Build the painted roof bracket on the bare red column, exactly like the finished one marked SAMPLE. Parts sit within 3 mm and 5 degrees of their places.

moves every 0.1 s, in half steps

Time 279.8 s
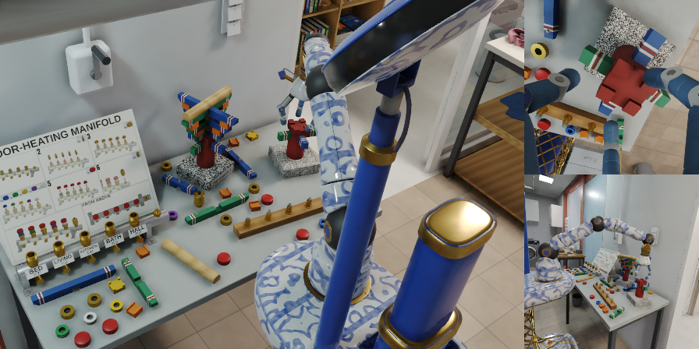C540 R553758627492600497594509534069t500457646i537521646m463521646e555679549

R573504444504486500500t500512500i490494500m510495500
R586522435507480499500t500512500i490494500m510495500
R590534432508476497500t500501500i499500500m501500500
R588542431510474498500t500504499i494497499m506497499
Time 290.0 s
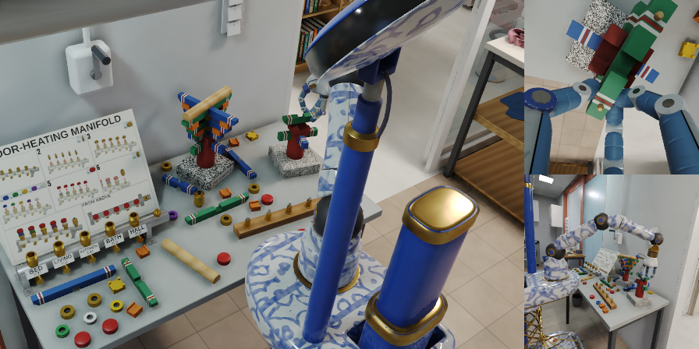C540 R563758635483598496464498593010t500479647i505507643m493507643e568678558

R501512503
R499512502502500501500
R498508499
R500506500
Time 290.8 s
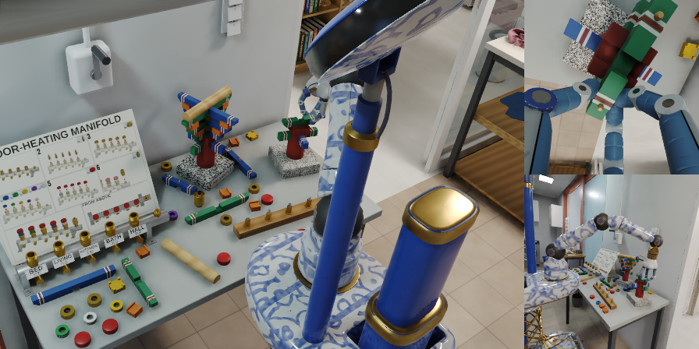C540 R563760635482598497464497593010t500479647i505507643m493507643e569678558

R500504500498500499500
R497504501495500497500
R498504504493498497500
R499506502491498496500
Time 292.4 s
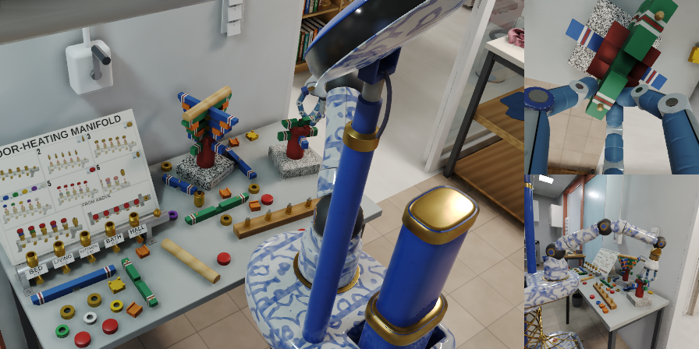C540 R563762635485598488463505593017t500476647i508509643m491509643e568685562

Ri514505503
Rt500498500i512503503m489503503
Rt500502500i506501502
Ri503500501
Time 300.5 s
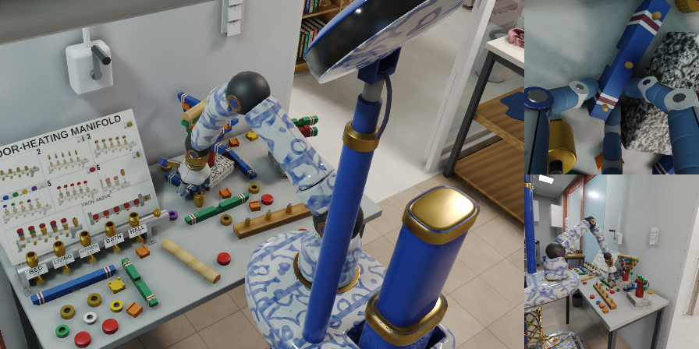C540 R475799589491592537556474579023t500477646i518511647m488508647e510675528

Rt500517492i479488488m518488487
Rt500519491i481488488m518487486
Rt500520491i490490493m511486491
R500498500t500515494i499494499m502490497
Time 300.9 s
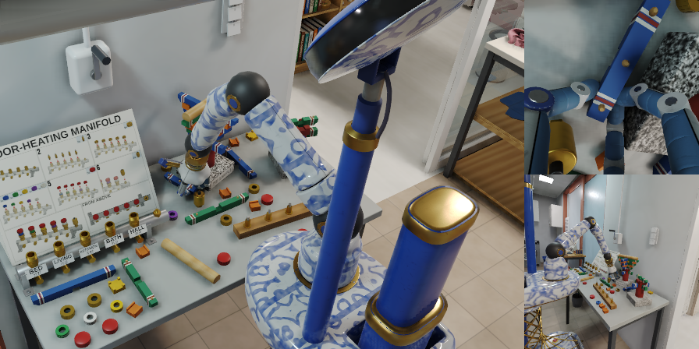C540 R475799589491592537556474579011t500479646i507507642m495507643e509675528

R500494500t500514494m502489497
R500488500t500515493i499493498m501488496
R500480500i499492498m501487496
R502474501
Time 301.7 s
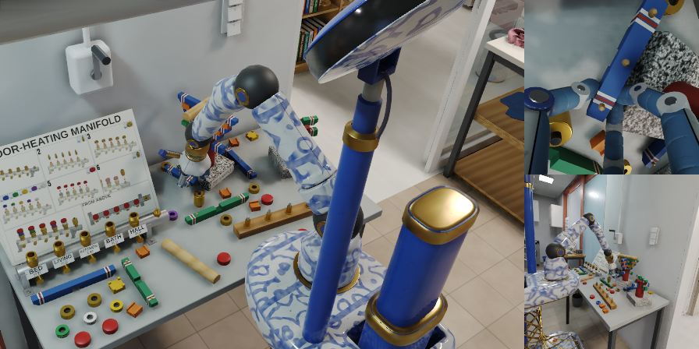C540 R475791589491592537556474579011t500478646i508507643m495507643e514669526

Ri502492499m499487497
hold
hold
R505488489
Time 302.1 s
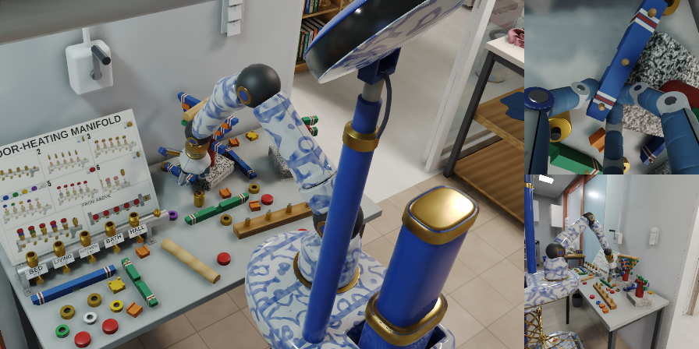C540 R475789589491592537556474579012t500478646i509507643m494507644e515669526

R513474477t500517492i502491498
R528458460500498500500
R543448447
R559440437i501490498m500487497
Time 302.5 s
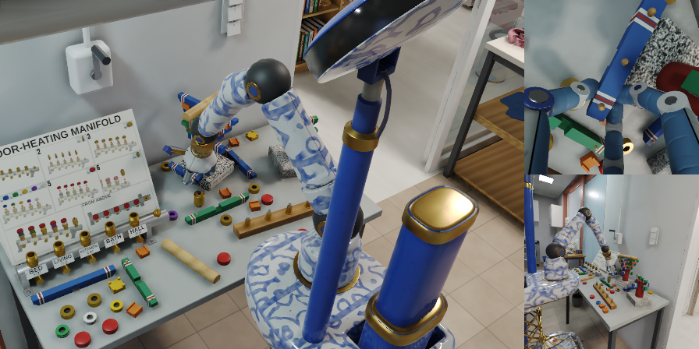C540 R481781582490592537556474579012t500478646i509506643m495506644e521660518

R574440433t500519490i499489497m501485495
R586442439498506499500t500521489i497488496m503484494
R594444452497512501500i497487495m503483493
R600446472495516502500
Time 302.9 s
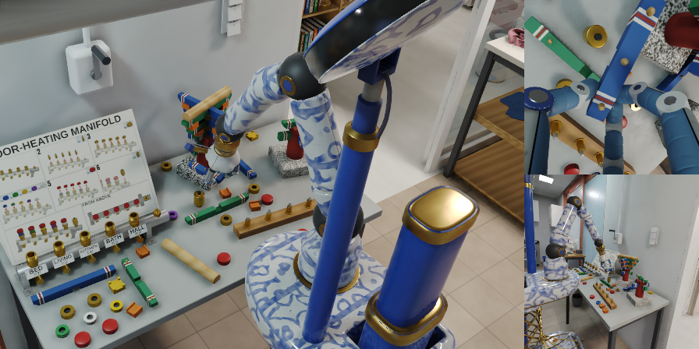C540 R498768569490592537559476577011t500478646i509506643m495506644e538648505

R606448491495518502500
R608450509494520504500
R607452526494522504500i498487496m502483494
R604454543496524505500
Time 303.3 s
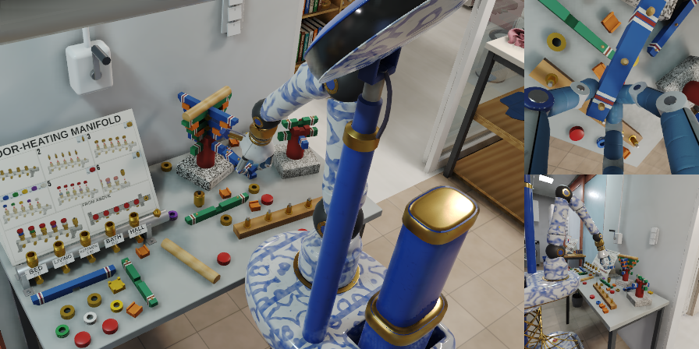C540 R520757570492594534570481569011t500478646i509506643m495506644e557643498

R600458554495524506500
R593460566495524506500
R585462578495524506500
R575466589497524507500
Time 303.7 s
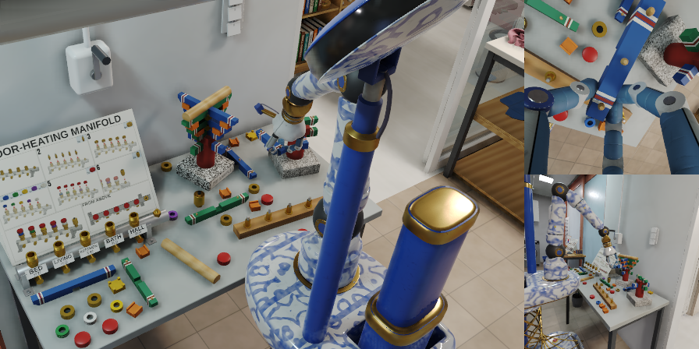C540 R540748582492594532582488556011t500478646i509506644m495506644e562643498

R567468596497524507500
R559474603499522506500
R552484609499520506500
R545502610500518504500e471530593
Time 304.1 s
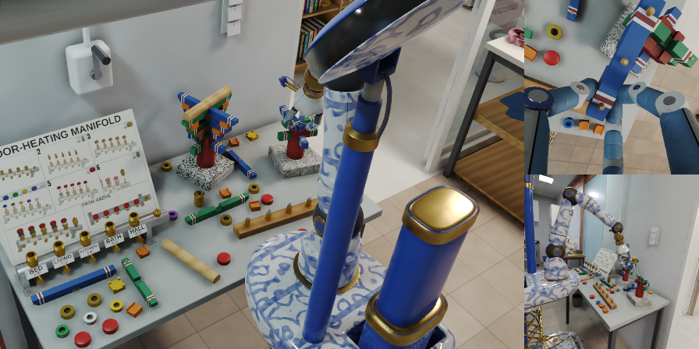C540 R553743603492595531590493543011t500478646i509505644m495506644e555646512

R538520607500516504500
R528540582503510504500
R517552552504506502500
R508546526
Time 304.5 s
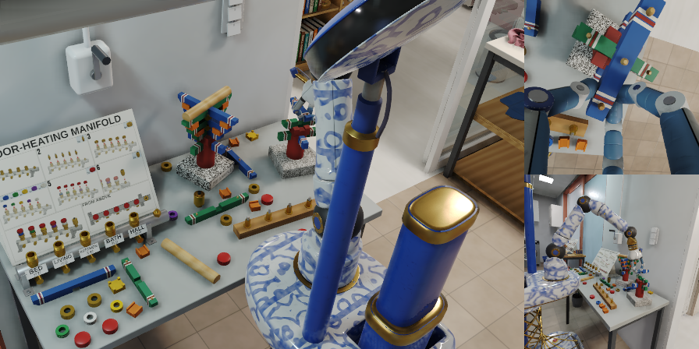C540 R560750621493595531593496535011t500478646i509505644m495506644e552654530

R503530508
R498514499
Rt500516492i503492498m498488497
R498502499t500516493
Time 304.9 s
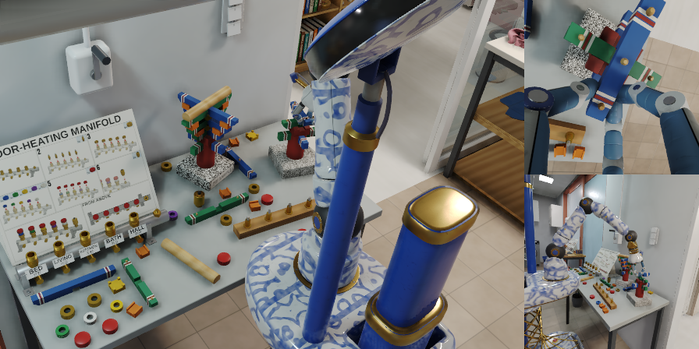C540 R560754622493595532594495535011t500477646i509506644m495506644e551655532

R500502500
Rt500518492i502492499m498489498
R502504501500502500500
R501504503502504501500
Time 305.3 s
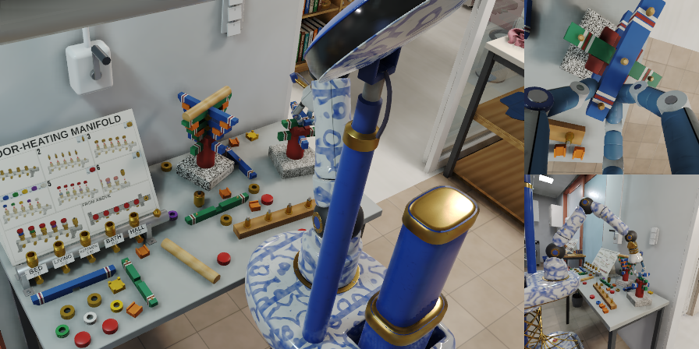C540 R560754622493594532594495534012t500477646i510506644m494506644e551655532

R499508502
R500510500500502500500
R500512500
R500510500
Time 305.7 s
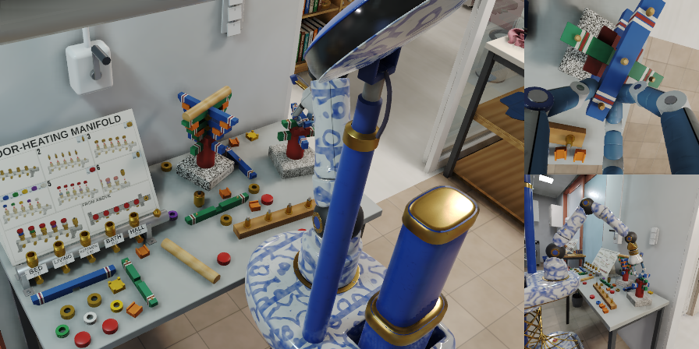C540 R560756622494594532594495533012t500477646i510506644m494506644e551655533

R500510500
R500510500
R502510501
R502508501
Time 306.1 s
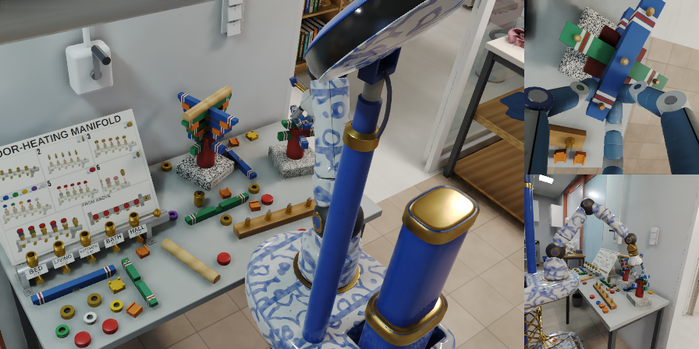C540 R560758622494594533594495533012t500477646i510506644m494506644e551656534

R502506501
R500506500
hold
R501502498
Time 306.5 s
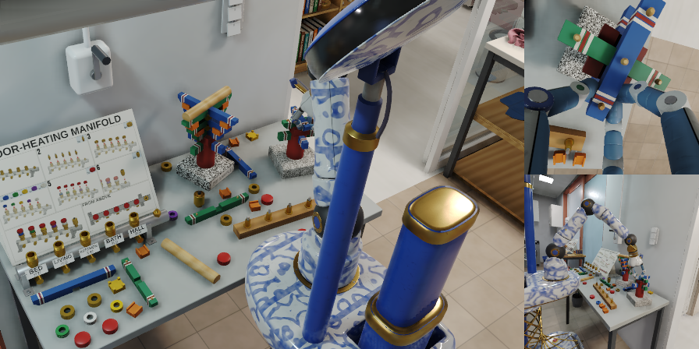C540 R560759623494594533594495533012t500477646i510506644m494506644e551656534

R499502497
R499502497
hold
R498502499
R500504500
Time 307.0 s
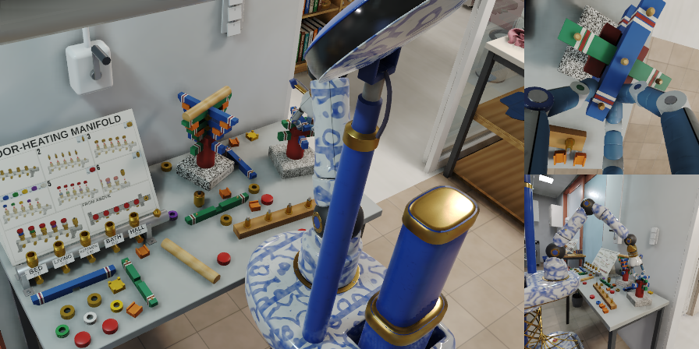C540 R560759622494594533594495533012t500477646i510506644m494506644e551656534

hold
R502504501
R502504501
R502506501
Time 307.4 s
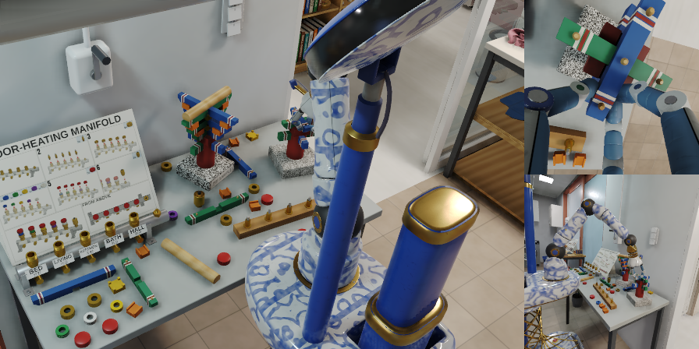C540 R560760622494594533594495533012t500477646i510506644m494506644e551656534

hold
R500504500
R498502499
R496502498
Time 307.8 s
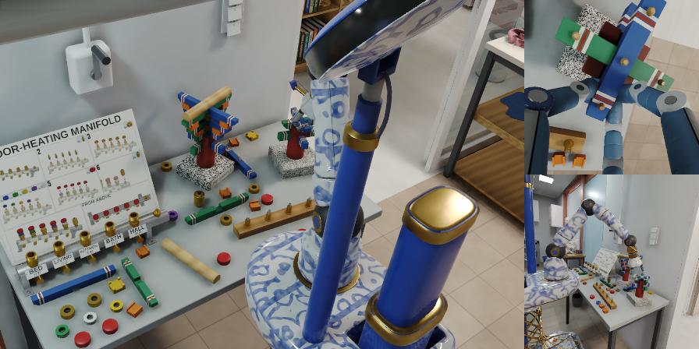C540 R561760622494594533594495533012t500477646i510506644m494506644e551657535

R496502498
R500504500498500504500
R502506501497500505500
R505504503498498508500
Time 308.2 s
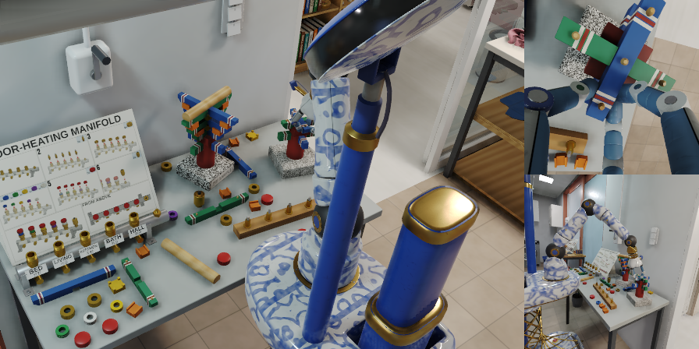C540 R560761622492595532594497533012t500477646i510506644m494506644e552657535

R505504503498498510500
R504504502498498510500
R502504501
R502504501498500504500
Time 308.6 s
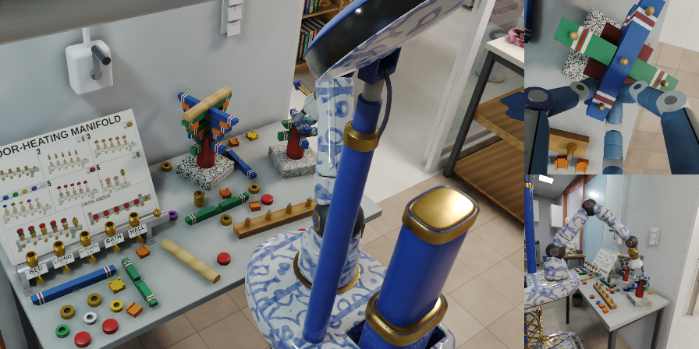C540 R561761623486594530594503534012t500477646i510506644m494506644e555658537

R500502500
hold
hold
Rt500514494i499496499m501495498
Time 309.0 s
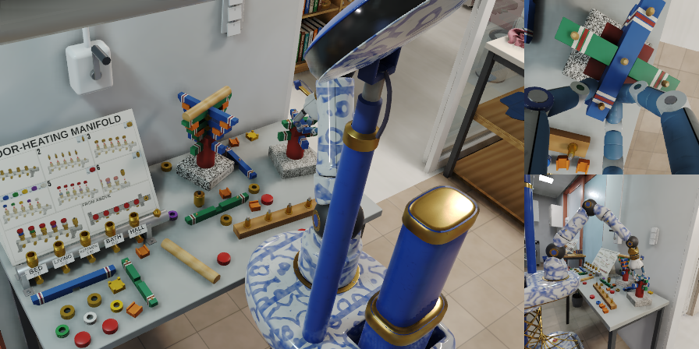C540 R561762622485594530594504534012t500477646i510506644m494506644e555658537

Rt500505498i500498499m500497499
Rt500499500i501500500m499500500
Rt500498500i502500500m498500500
hold
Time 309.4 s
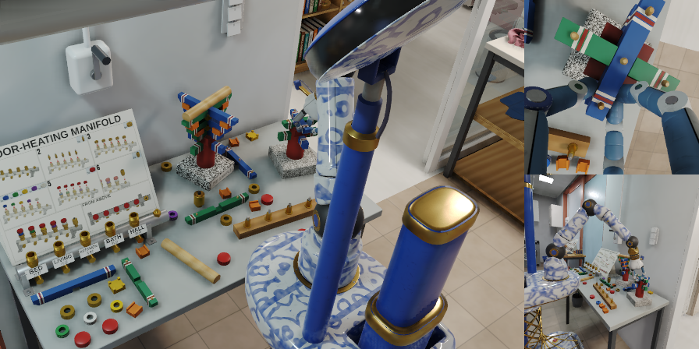C540 R561762623485594530594504534015t500475647i511507644m494507644e555658537

Ri502500500m498500500
R501502498t500499499i503501500m497501500
R502502496t500494500i509505502m488505502
R503502493t500493500i510505502m484506502
R504502491t500496500i509505502m487505502
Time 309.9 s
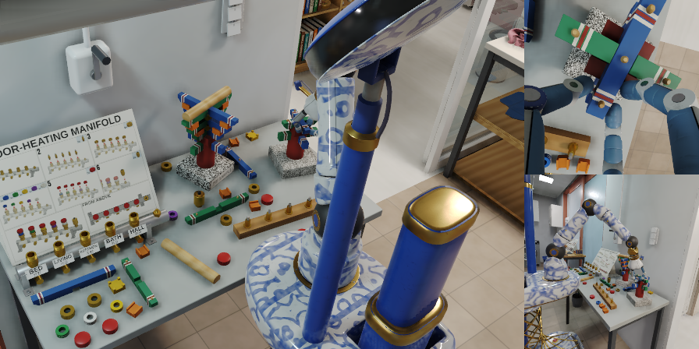C540 R561762622485594530594504534030t500470646i517510645m485511645e555658537

R502500490t500501500
R502500490t500503500i503502501m497501501
R504500491t500504501
R503502493
